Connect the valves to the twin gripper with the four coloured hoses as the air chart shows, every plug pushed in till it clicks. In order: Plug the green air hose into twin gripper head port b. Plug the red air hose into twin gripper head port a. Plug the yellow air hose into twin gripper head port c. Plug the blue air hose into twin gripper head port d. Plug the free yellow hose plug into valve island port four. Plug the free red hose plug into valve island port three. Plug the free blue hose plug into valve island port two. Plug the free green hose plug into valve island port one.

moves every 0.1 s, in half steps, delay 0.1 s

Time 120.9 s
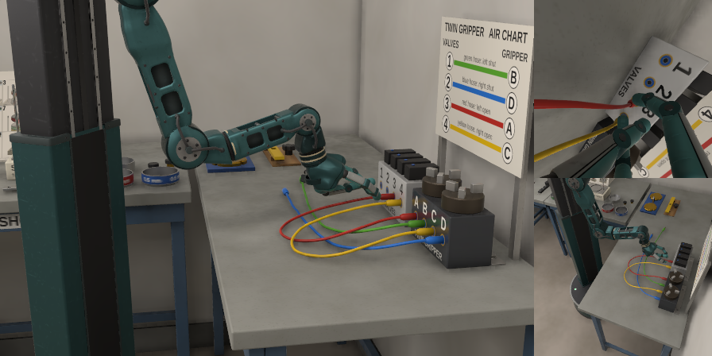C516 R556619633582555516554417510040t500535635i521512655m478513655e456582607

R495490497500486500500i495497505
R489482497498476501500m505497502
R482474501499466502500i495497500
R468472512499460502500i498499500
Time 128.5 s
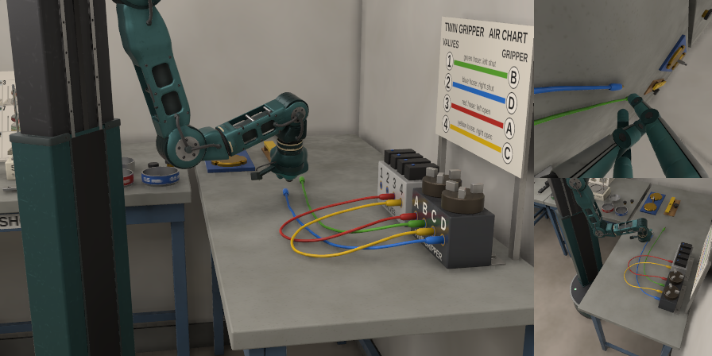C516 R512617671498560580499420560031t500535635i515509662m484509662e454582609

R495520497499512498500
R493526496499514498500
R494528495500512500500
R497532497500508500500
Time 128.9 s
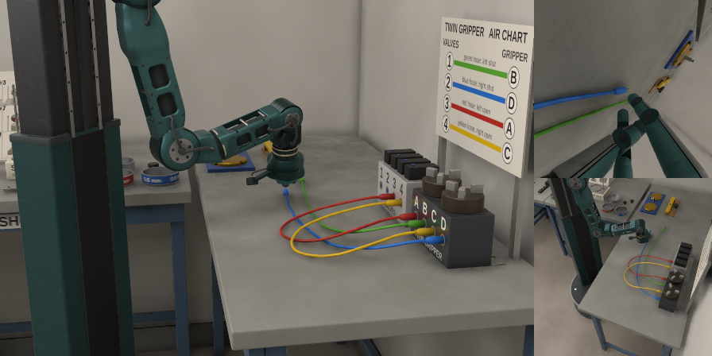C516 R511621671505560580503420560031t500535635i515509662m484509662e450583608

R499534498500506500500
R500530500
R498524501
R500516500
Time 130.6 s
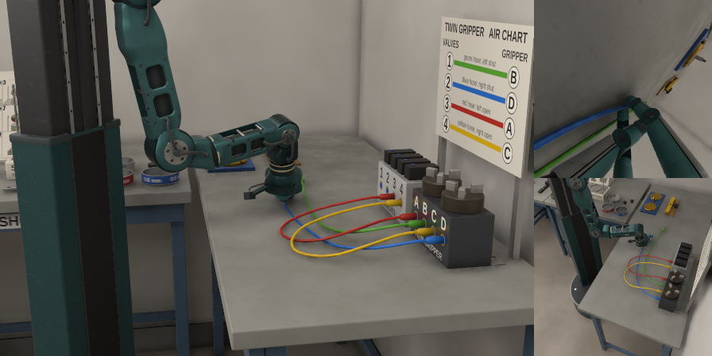C516 R511630670507560580505420560021t500535635i511506660m492505658e448583606

Ri491495496
Ri490494495
hold
hold
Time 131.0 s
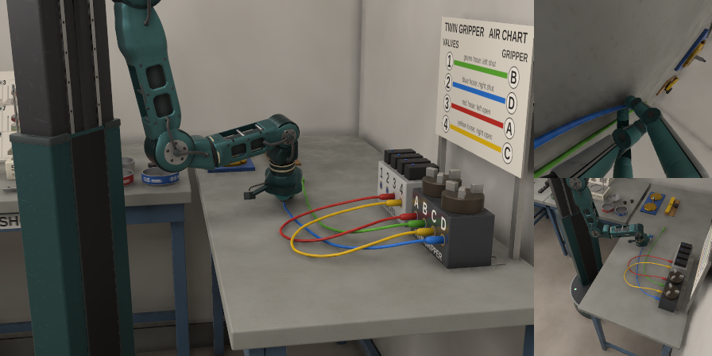C516 R511630670507560580505420560021t500535635i511506659m492504658e448583606

R498498501500506500500
R498492501500512500500
R498478499500522500500
R498464494500532500500m512493494
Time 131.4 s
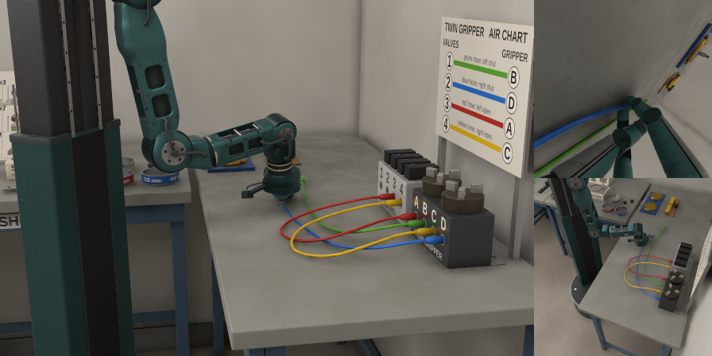C516 R510629670512560579509420559021t500535635i511506659m493504658e446583606

R508452485500538500500i489494495
R522446475500538500500
R534450462500538500500
R544460451500538500500
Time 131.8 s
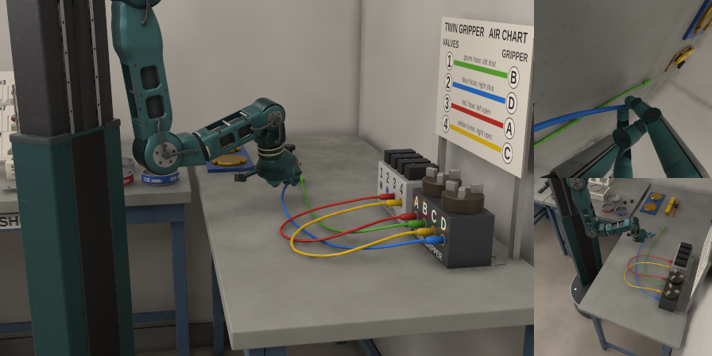C516 R513619666532560573524420555021t500535635i511506659m493504658e442584604

R552470444500538500500
R556480443500538500500
R556492445500538500500
R559500446500538500500
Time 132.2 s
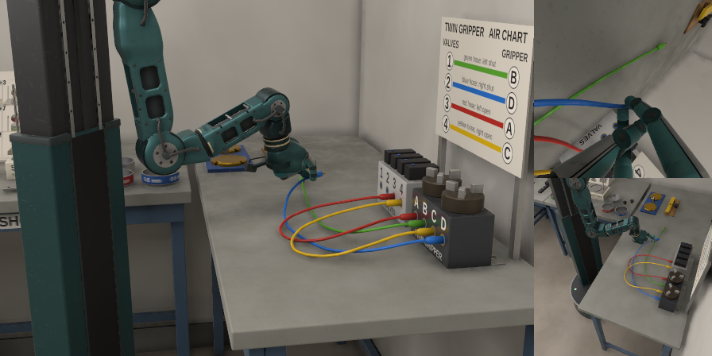C516 R525613654551561561539420547021t500535635i511506659m493504658e443584604

R560510450500538500500
R562516456500538500500
R555520469500538500500
R548520479500538500500
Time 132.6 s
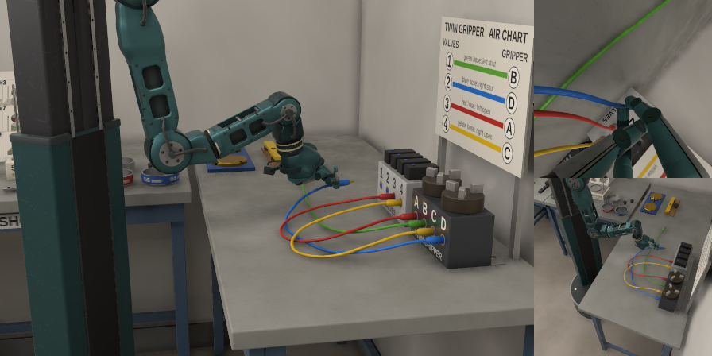C516 R538616644565561546550420534021t500535635i510506659m492504658e447583604

R538518493500536500500
R529514499500532500500
R518508505500524500500
R509504503498514501500
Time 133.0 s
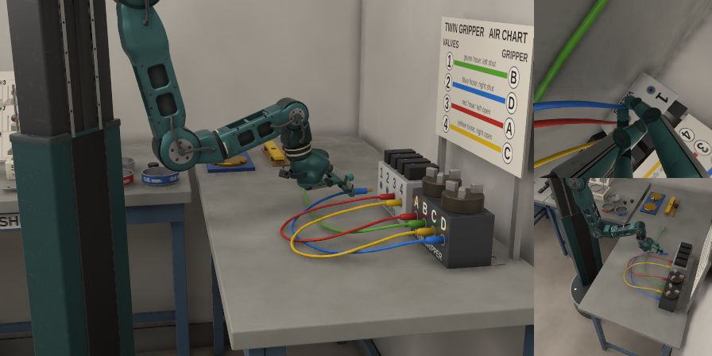C516 R545619642574560529557420521021t500535635i510506659m492504658e451583606

R505500503500506500500
R502500501500502500500
R500500500
hold
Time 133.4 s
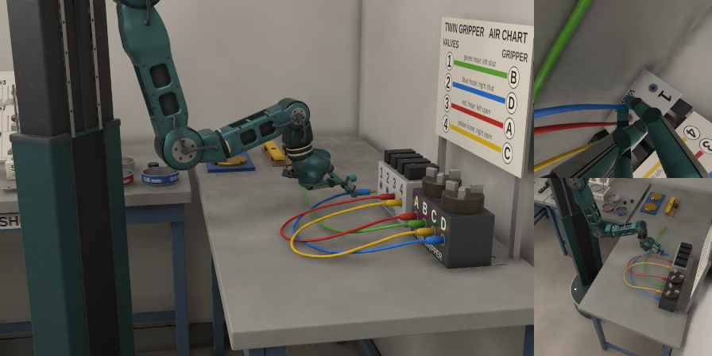C516 R546619642576561525558421519021t500535635i510506659m492504658e453582607

hold
R506500500501502498500
R513498502501504496500
R518498503500506494500
R518498503
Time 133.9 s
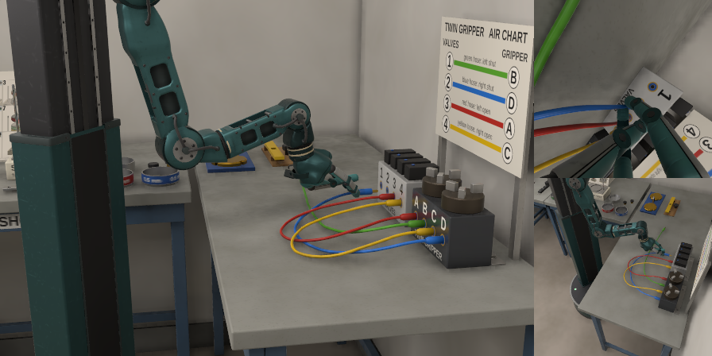C516 R548619643577559524556419517021t500535635i510506659m492504658e453582608

R516500504501502498500
R516500504
R516500504500502500500
R515498502
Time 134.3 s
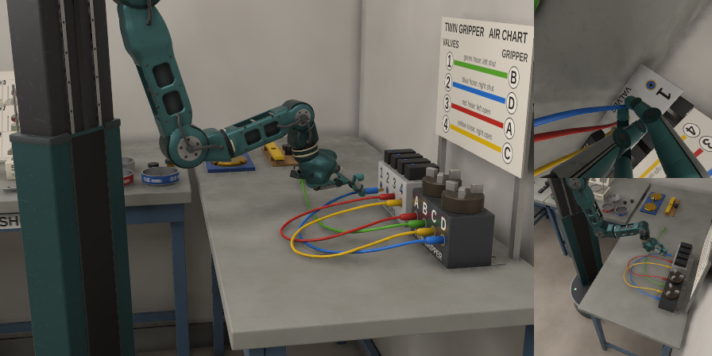C516 R552619643579558523555418516021t500535635i510506659m492504658e455582608

R515500502
R515500502
R518498503
R518496503
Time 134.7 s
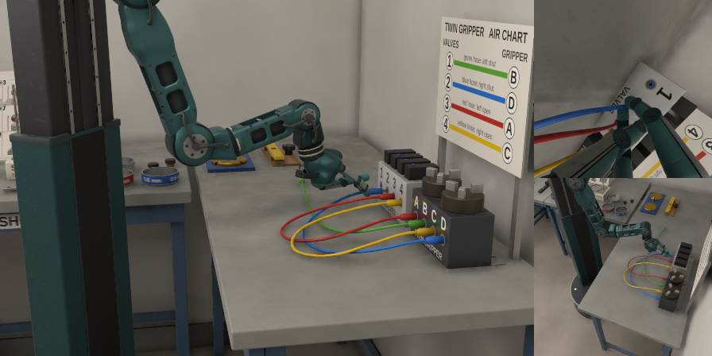C516 R554619644578558522556419516021t500535635i510506659m493504658e458581610

R516498504i487492493
R513498502
hold
hold
